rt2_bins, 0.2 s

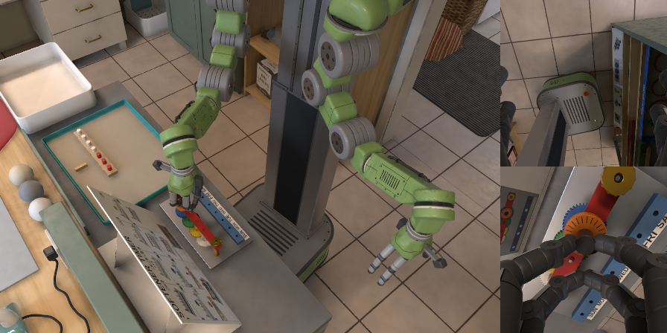R 479 23 101, -1 0 -100, -94 -34 1, 11, tips 18 -12 146, 18 15 146, -18 5 145, -18 -5 145. L 246 555 125, 0 0 -100, 96 -29 0, 126, tips 18 74 147, 18 -74 147, -18 -74 147, -18 74 147. Base. Camera 905 618 1135, -48 -42 -77, -68 73 2

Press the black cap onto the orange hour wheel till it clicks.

0 128 128 125 128 128 128 255 128 128 128 128 128 128 128 128 128 128 128 128 128 128 128 128 128 128 0 128 128 128 128 128 128 128 128 128 128 128 128 128 128 128
